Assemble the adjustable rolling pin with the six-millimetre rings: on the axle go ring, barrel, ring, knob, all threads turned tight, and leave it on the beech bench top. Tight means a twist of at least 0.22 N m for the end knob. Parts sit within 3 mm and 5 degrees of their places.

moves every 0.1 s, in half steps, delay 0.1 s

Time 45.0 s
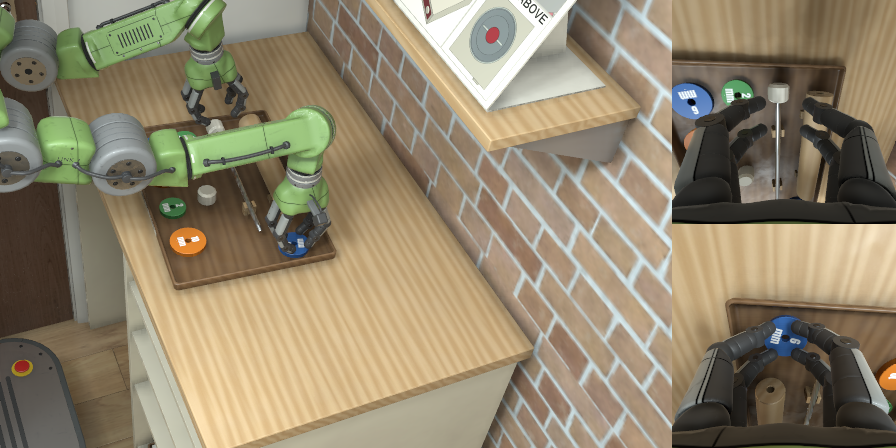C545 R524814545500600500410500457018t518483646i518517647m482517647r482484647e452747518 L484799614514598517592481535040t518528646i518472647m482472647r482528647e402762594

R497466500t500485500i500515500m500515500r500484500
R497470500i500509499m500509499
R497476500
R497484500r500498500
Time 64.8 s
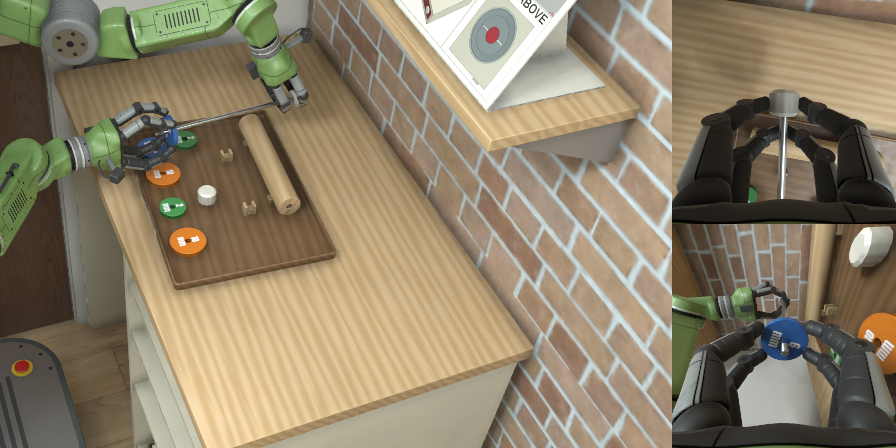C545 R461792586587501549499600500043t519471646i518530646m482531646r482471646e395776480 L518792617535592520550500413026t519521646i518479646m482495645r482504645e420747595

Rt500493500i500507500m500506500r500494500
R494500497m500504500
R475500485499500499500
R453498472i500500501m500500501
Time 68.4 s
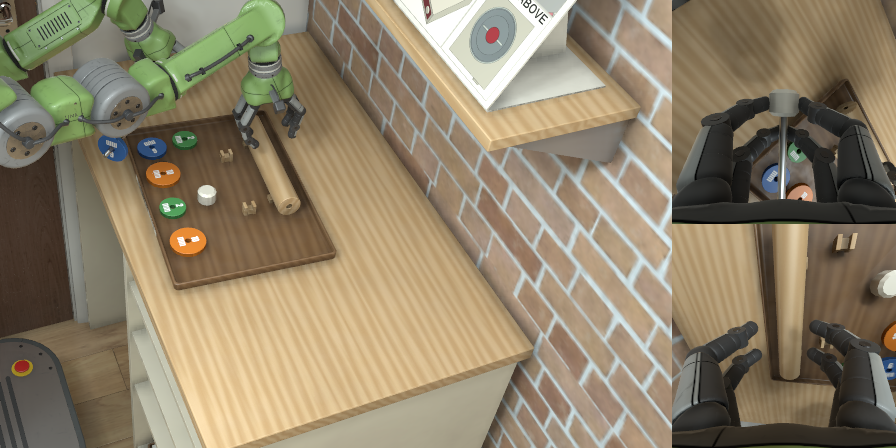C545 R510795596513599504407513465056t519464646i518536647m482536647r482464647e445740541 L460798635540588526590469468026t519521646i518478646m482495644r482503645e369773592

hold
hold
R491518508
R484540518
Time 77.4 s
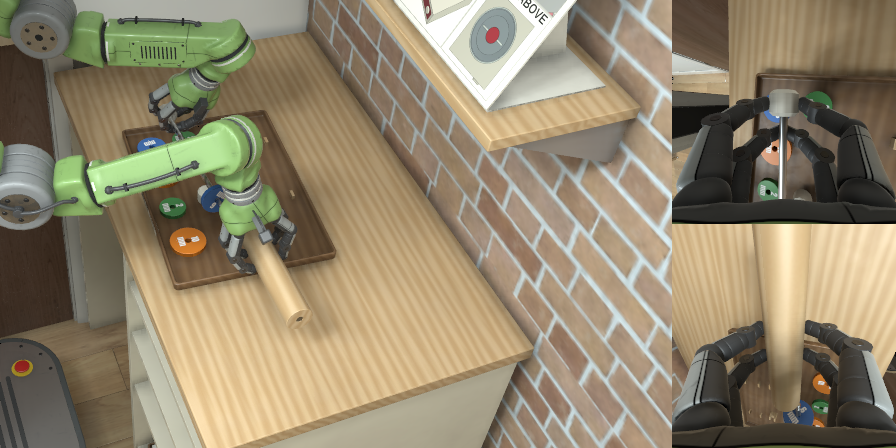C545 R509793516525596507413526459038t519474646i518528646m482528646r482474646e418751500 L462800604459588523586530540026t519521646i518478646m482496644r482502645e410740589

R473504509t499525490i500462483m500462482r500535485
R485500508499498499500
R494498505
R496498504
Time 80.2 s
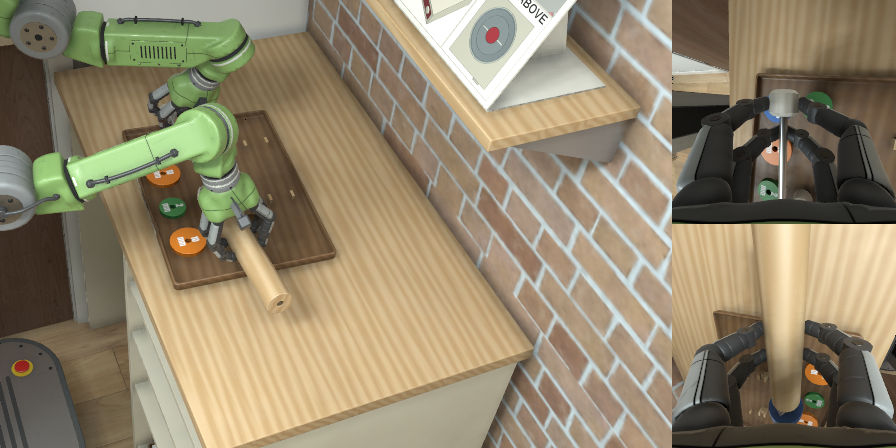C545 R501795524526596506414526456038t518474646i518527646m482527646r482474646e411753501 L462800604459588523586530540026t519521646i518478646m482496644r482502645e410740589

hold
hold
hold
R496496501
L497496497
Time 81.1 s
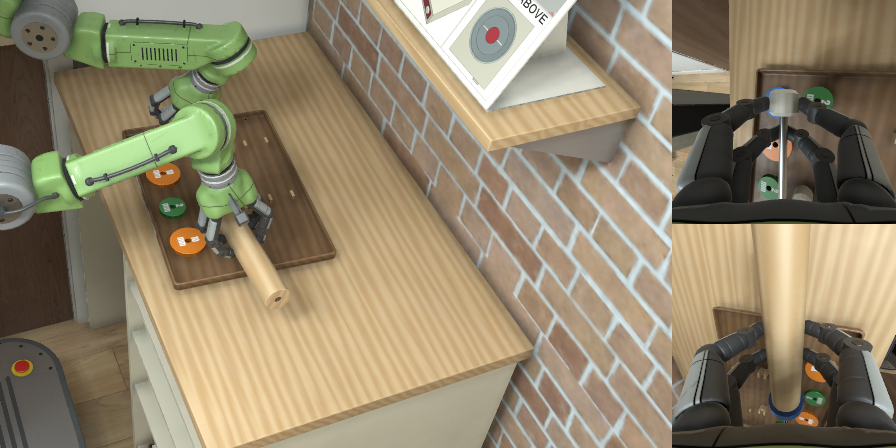C545 R500795526526596506414526456038t518474646i518527646m482527646r482474646e411753501 L463800602459588523586530540026t519521646i518478646m482496644r482502645e412740587

R489498515 L513494467
R489498515 L513494467
R489498515 L513494467
R489498515 L513494470
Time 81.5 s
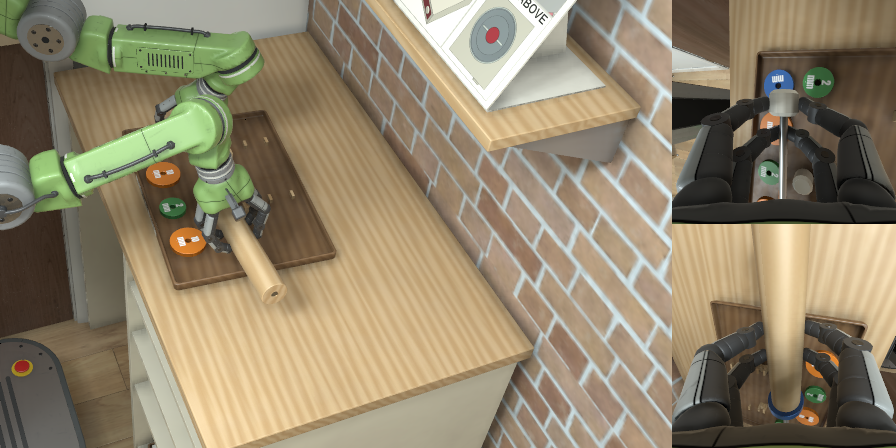C545 R498796529526596506414526456038t518474646i518527646m482527646r482474646e410753502 L467800595458588523586530540026t519521646i518479646m482496644r482503645e415738584

R489498515 L513494470
R491496514e500492503 L513496467
R489496515e500490503 L513496467
R489498515 L513494467
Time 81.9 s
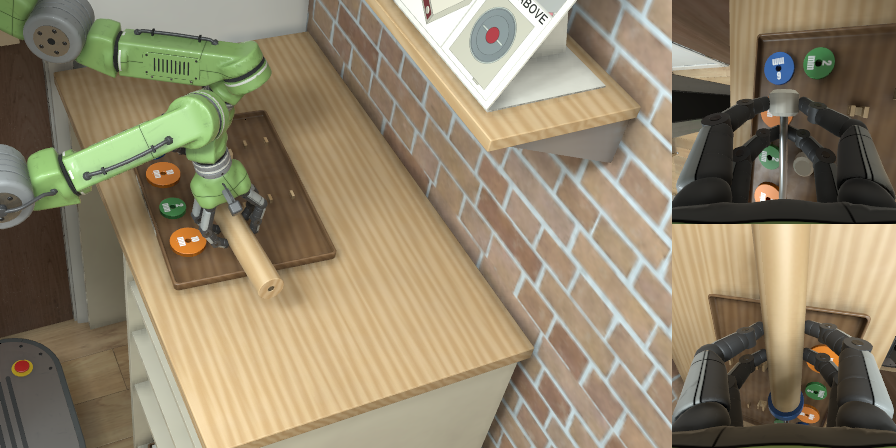C545 R497796532526596506414526456038t518474646i518527646m482527646r482474646e410753502 L470799588459588523586530540026t519521646i518479646m482495645r482504645e419736581

R489496515 L513494470t499476489i501536482
R491496514 L513494470i501536482
R492498512 L508496474i501536482
R494498511 L505496479i501536482
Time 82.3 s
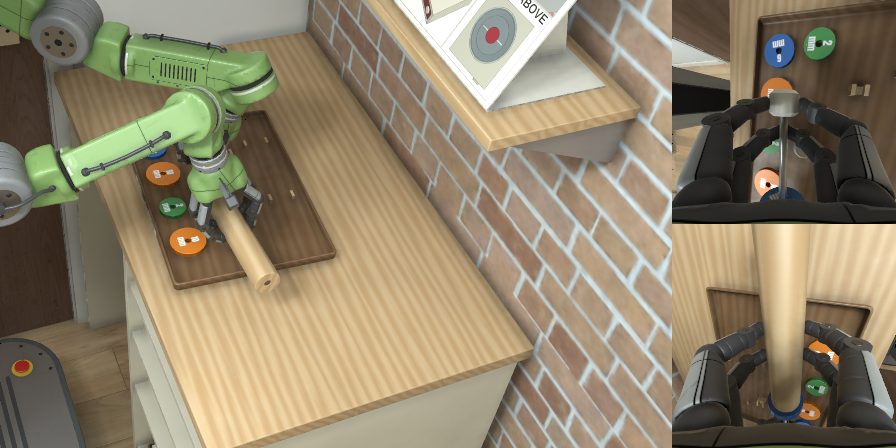C545 R495796535526596506414526456038t518474646i518527646m482527646r482474646e409752502 L473799581458588523586530540026t518521646i518479646m482495645r482504645e423734578

R494496508 L504496486i501536482
R494496505 L503494492i501536482
L499496496i501536482
Li501536482
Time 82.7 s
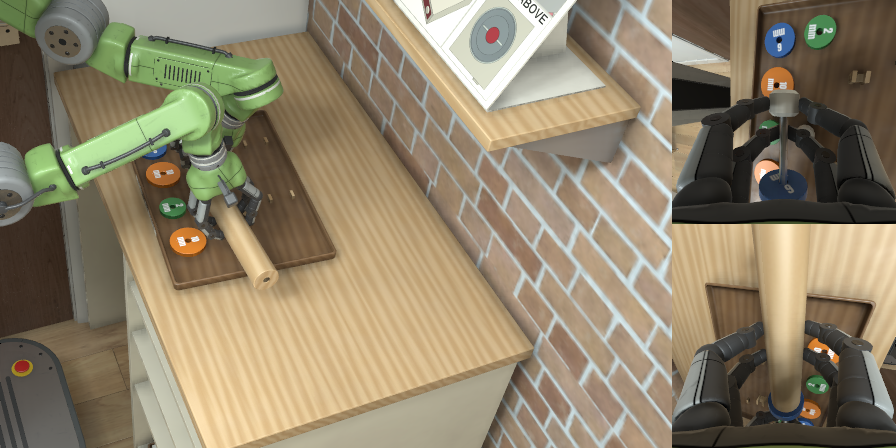C545 R495796536526596506414526456038t518474646i518527646m482527646r482474646e409753502 L475799577459588523586530540026t518521646i518479646m482495645r482504645e425732576

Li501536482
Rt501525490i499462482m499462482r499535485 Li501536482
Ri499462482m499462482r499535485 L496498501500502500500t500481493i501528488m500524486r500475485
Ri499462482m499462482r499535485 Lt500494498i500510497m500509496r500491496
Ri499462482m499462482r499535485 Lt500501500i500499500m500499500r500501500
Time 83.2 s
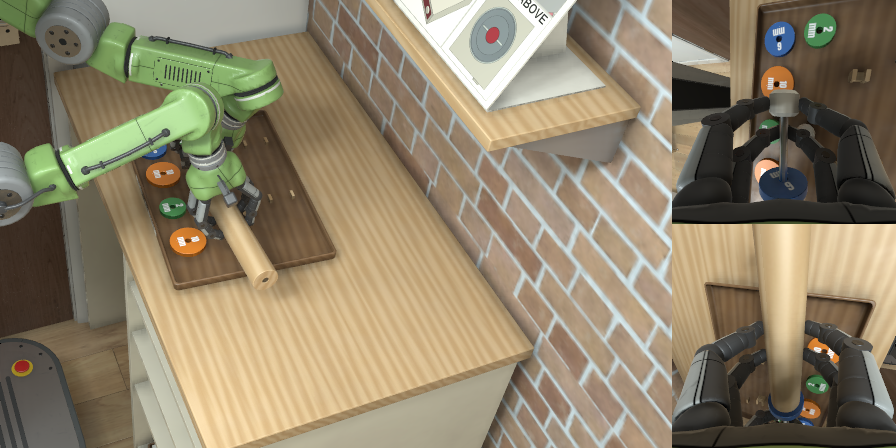C545 R495796536526596506414526456038t519474646i518527646m482527646r482474646e409753502 L475799577459588523587530540027t518521646i518479646m482495645r482504645e425732576

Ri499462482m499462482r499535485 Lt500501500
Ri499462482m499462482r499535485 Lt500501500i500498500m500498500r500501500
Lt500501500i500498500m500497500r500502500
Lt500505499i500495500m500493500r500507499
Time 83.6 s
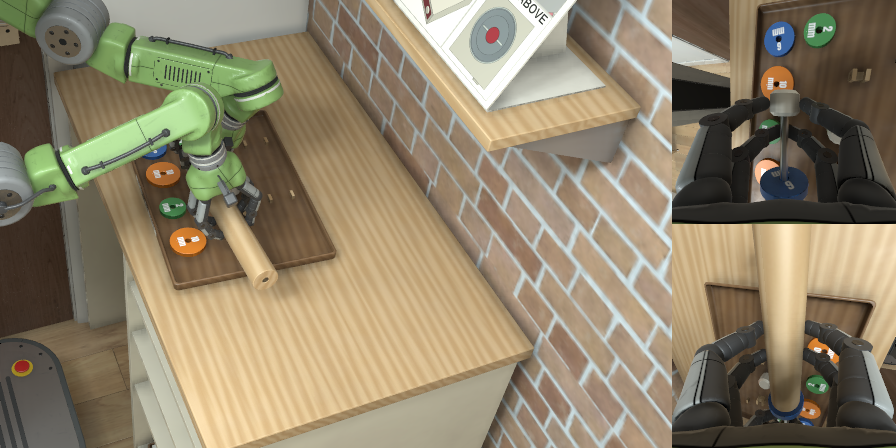C545 R495796536526596506414526456038t519474646i518527646m482527646r482473646e409753502 L475799577459588523587530540032t518524646i518476646m482493645r482507646e425732576

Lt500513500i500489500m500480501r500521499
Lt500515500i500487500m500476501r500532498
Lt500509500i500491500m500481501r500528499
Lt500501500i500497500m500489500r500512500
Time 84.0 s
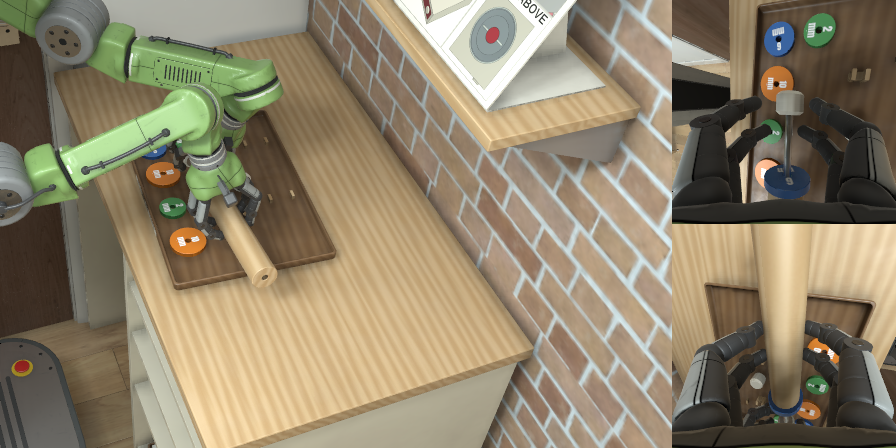C545 R495796536526596506414526456038t519474646i518527646m482527646r482473646e409753502 L475799577459588523587530540056t518538646i518465646m482473646r482531645e425732576

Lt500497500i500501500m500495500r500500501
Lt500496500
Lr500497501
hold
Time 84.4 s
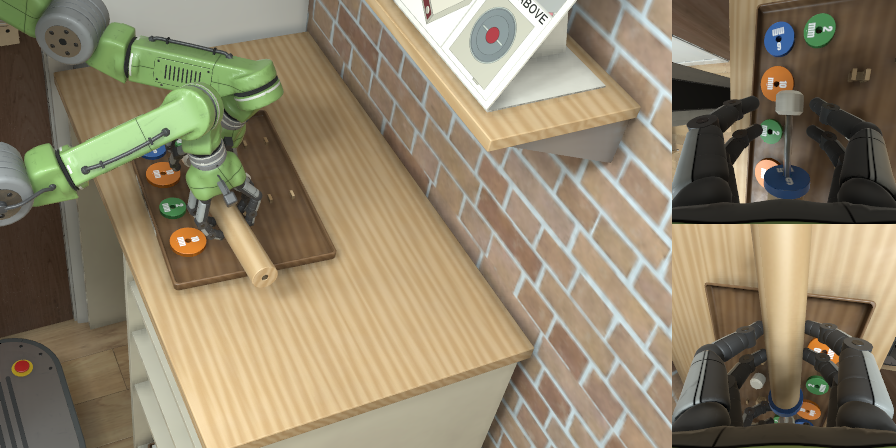C545 R495796536526596505414526456038t519474646i518527646m482527646r482473646e409753502 L475799577459588523587530540054t518535646i518465646m482466646r482536646e425732576

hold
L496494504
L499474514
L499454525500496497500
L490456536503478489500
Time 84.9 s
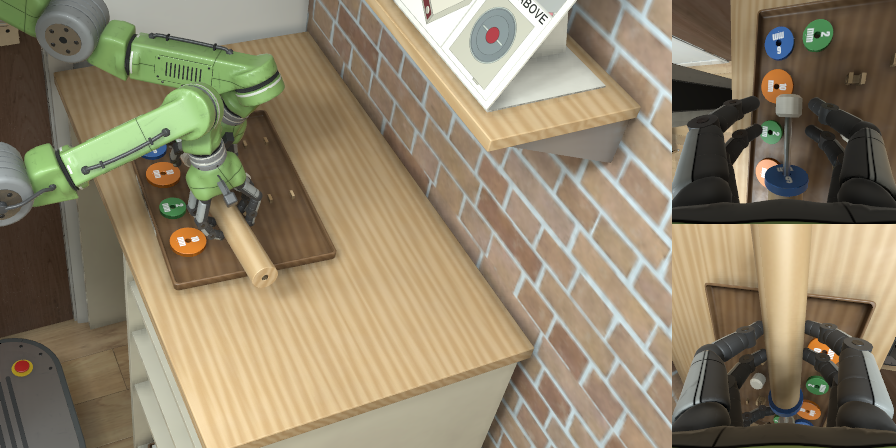C545 R495796536526596505414526456038t519474646i518527646m482527646r482473646e409753502 L476795579459588523587530540054t518535646i518465646m482466646r482535646e425731576

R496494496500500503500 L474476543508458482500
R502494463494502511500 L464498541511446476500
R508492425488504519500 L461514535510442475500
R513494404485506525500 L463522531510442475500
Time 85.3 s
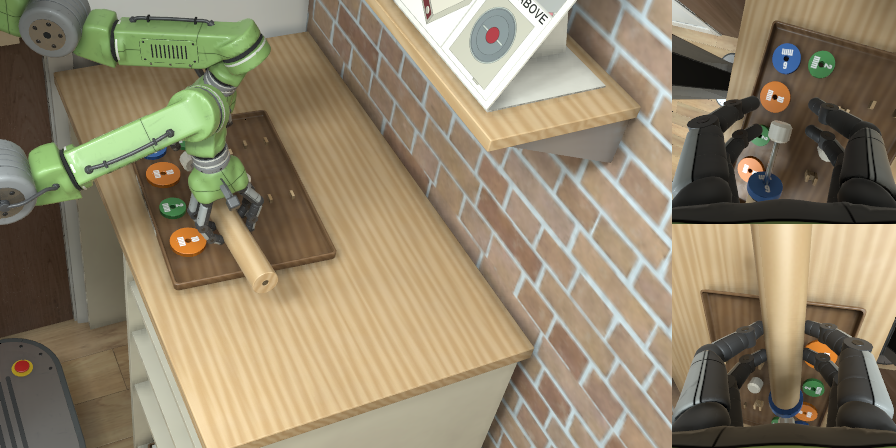C545 R495796531521598502412520456038t519474646i518527646m482527646r482473646e410752503 L471792587466593516574515566054t518535646i518465646m482466646r482535646e417734582

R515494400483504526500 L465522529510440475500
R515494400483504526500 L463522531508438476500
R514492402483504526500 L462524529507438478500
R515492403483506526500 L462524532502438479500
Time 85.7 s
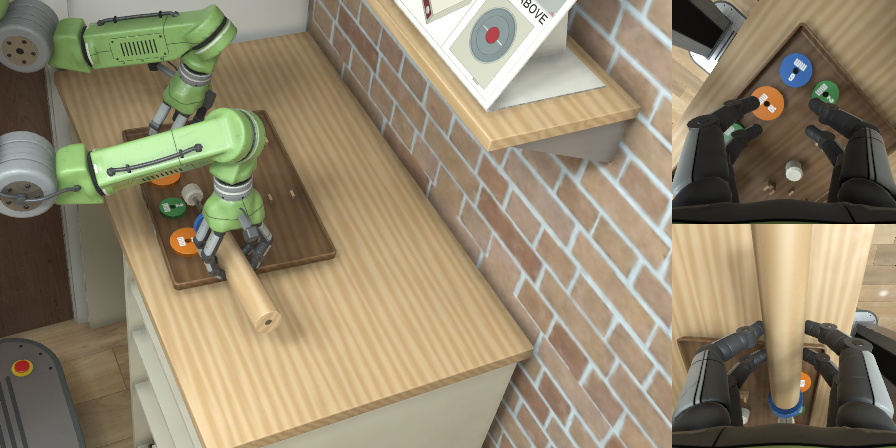C545 R498796510503599490409499458038t519474646i518527646m482527646r482473646e420746502 L465797593478597509540500592054t518535646i518465646m482466646r482535646e403746587

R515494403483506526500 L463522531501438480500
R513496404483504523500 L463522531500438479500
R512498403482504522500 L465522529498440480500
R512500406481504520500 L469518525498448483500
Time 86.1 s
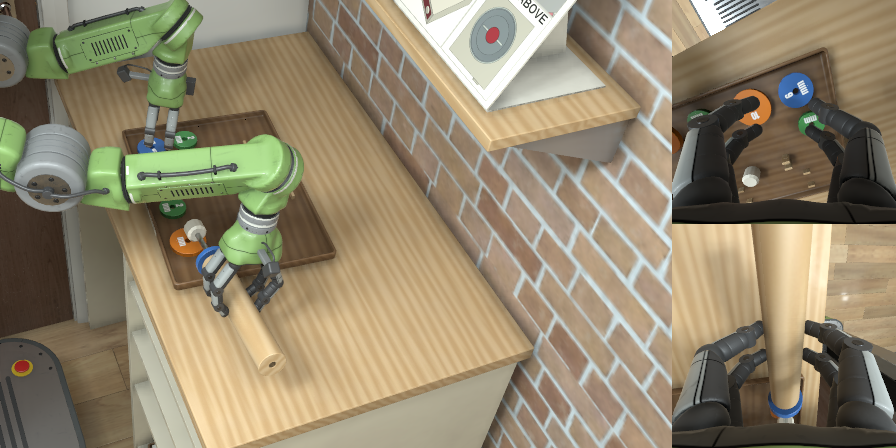C545 R501796489485596479410477463038t519474646i518527646m482527646r482473646e432740499 L458802599491600502495497600054t518535646i518465646m482466646r482535646e390758590

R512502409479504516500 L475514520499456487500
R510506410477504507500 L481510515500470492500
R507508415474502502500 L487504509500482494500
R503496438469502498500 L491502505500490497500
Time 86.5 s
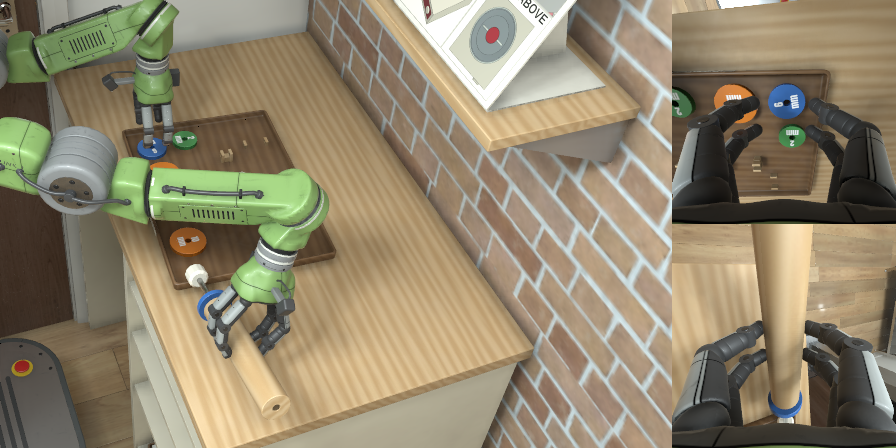C545 R503797469474590465412463470038t519474646i518527646m482527646r482473646e441736495 L454805602499600500468500595054t518535646i518465646m482466646r482535646e381764591

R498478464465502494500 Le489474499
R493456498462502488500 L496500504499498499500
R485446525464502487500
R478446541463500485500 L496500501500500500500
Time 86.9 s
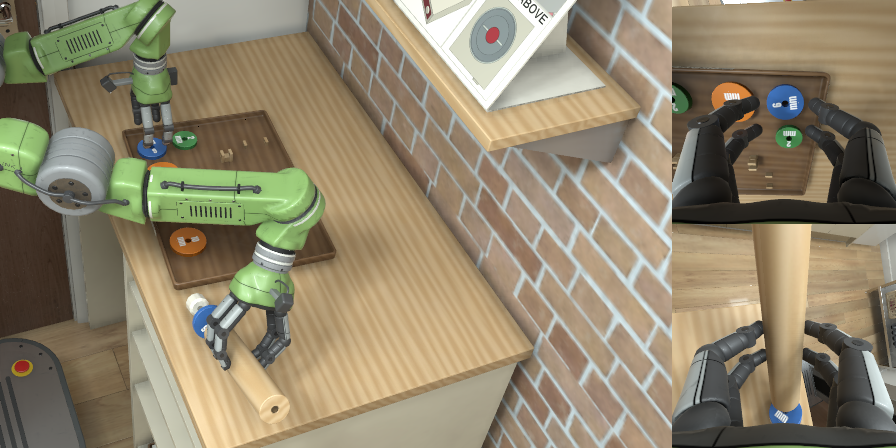C545 R503792463478580444409462481038t519473646i518527646m482527646r482473646e440737497 L453806603501600500464500593054t518535646i518465646m482466646r482535646e379765591

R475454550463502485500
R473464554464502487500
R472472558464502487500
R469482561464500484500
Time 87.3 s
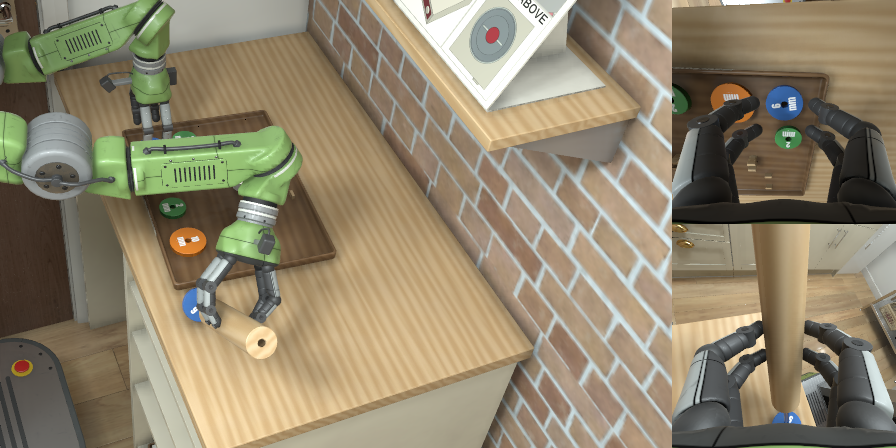C545 R498783473485565426406468491038t519473646i518527646m482527646r482473646e433738503 L453806603500600500464500593054t518535646i518465646m482466646r482535646e379765591

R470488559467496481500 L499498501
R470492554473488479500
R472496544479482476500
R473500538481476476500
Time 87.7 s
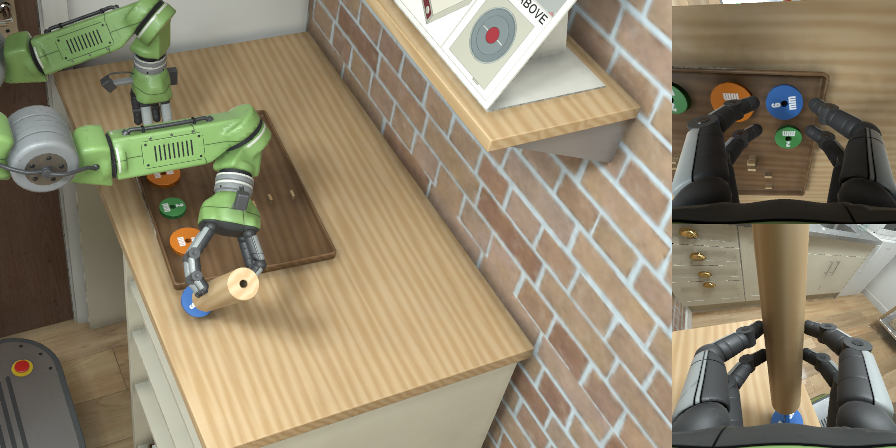C545 R493780484498549413403479491038t519473646i518527646m482527646r482474646e425739508 L453806603500600500465500593054t518535646i518465646m482466646r482535646e380765591

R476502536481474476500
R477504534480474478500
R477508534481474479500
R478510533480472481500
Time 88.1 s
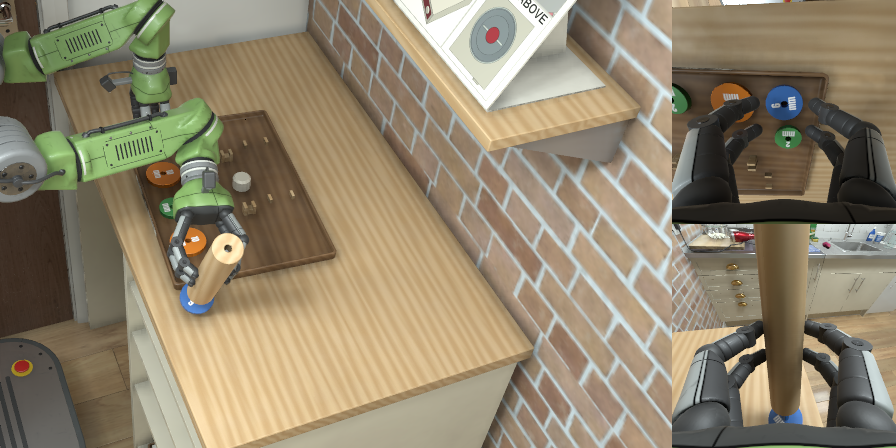C545 R490780491519538410403492476038t519473646i518527646m482527646r482473646e413745507 L453806603500600500465500593054t518535646i518465646m482466646r482535646e380765591

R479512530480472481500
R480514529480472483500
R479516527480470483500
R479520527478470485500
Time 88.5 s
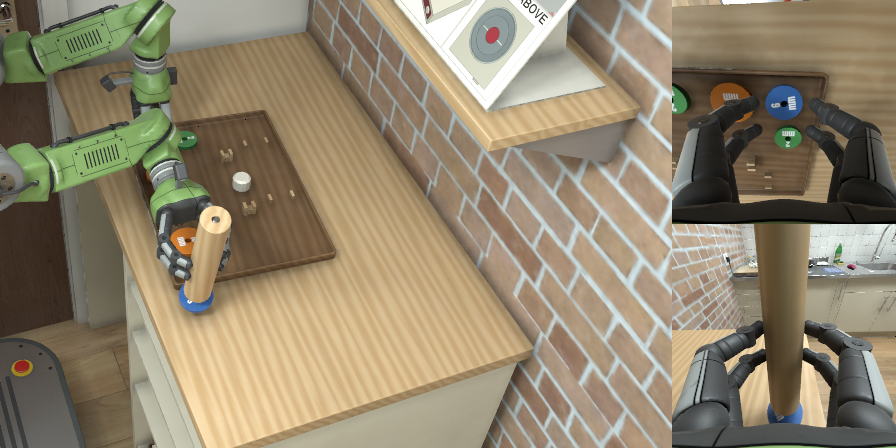C545 R486783499544521413411501455038t519473646i518527646m482527646r482473646e405749504 L453806603500600500465500593054t518535646i518465646m482466646r482535646e380764591

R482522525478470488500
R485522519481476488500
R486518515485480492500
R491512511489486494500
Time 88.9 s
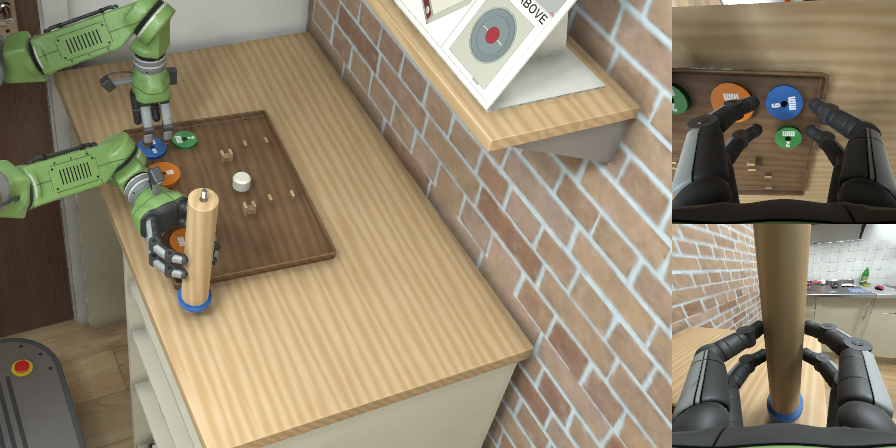C545 R483786504560506421420502440038t519473646i518527646m482527646r482473646e400752500 L453806603500600500465500593054t518535646i518465646m482466646r482535646e380764591

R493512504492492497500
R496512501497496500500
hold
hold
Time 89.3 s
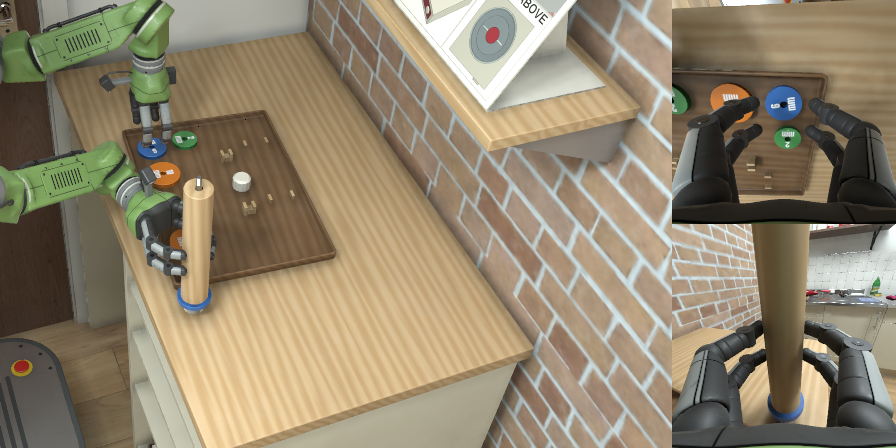C545 R482787507567499426426501433037t520473646i518527646m482527646r482473646e399753499 L453806603500600500465500594054t518535646i518465646m482466646r482535646e380764591

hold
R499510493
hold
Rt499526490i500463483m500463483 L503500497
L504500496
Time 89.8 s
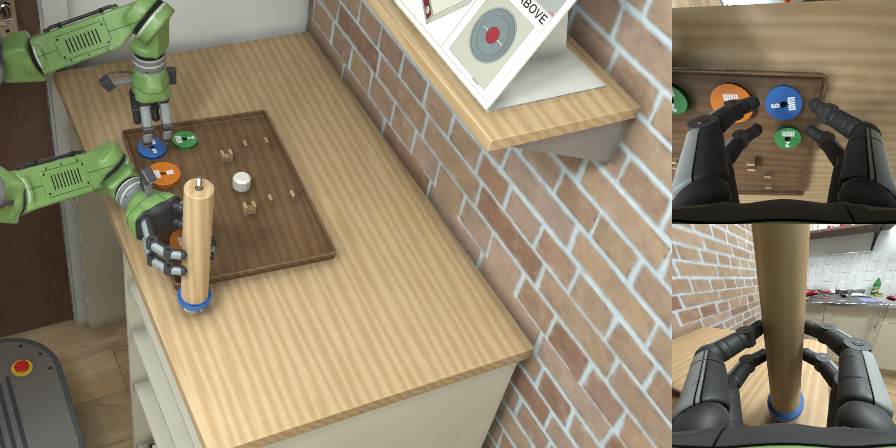C545 R482787507567499426426500433037t520473646i518527646m482527646r482473646e399753499 L453806603500600500465500593054t518535646i518465646m482466646r482535646e380764591

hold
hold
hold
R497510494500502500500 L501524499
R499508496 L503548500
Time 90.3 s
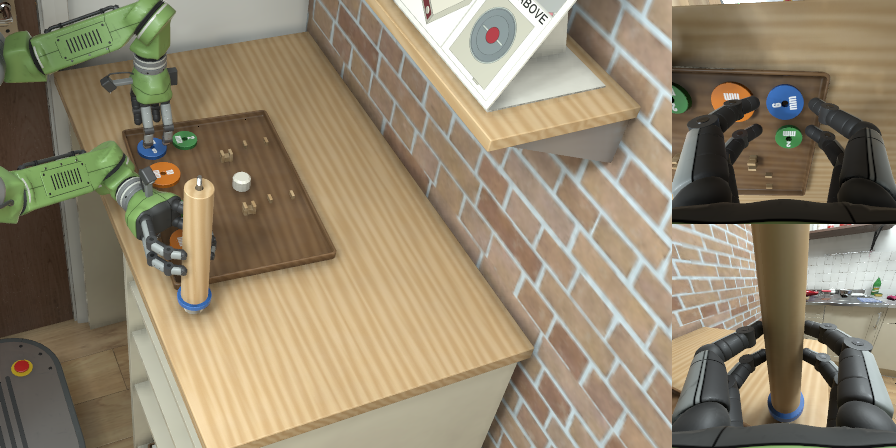C545 R482787507567499426426500433037t519473646i518527646m482527646r482473646e399753499 L453806603500600500465500593054t518535646i518465646m482466646r482535646e380764591

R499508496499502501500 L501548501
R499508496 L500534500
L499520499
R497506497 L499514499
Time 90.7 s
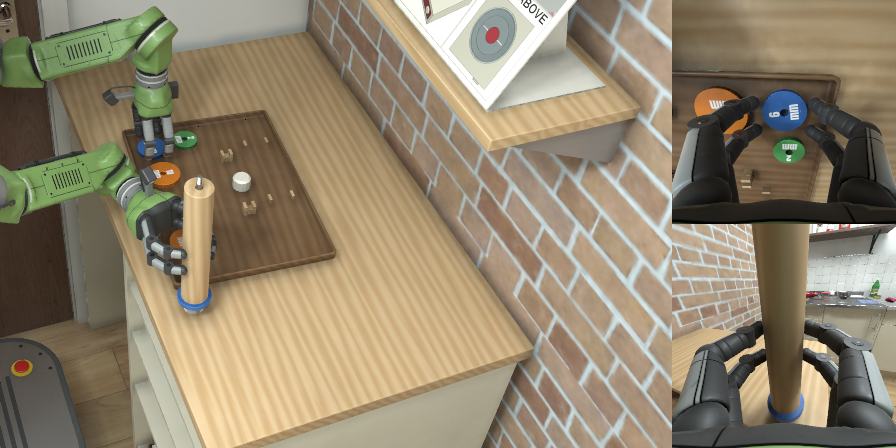C545 R482787507567497426425500433037t519473646i518527646m482527646r482473646e399753499 L454814603500600500464500593054t518535646i518465646m482466646r482535646e379766591

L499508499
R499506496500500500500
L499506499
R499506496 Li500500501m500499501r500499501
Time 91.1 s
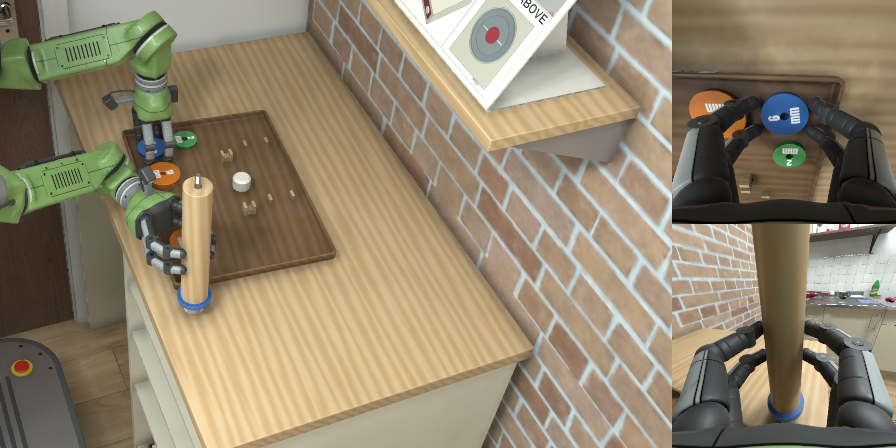C545 R482787507567497426426500433037t519473646i518527646m482527646r482473646e399753499 L454816603501600500464500593053t518535646i518465646m482466646r482535646e378766591

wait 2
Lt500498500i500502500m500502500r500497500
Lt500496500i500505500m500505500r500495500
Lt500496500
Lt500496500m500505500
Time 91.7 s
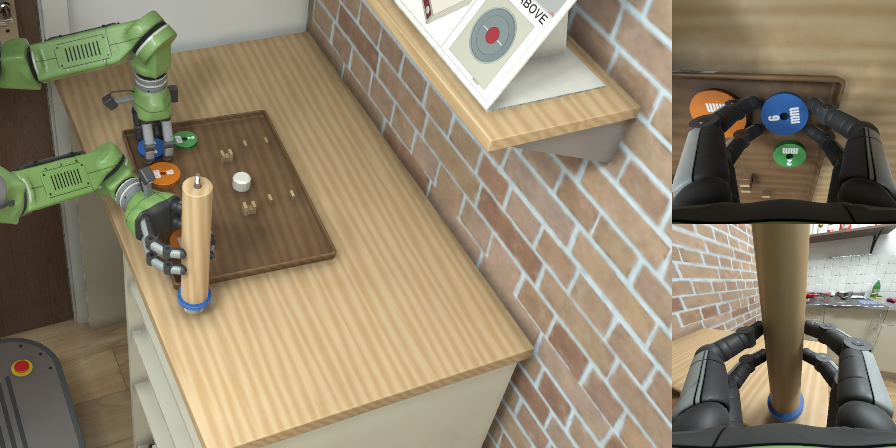C545 R482787507567497426426500433037t519473646i518527646m482527646r482473646e399753499 L454816603501600500464500593051t518533646i518466646m482467647r482535647e378766591

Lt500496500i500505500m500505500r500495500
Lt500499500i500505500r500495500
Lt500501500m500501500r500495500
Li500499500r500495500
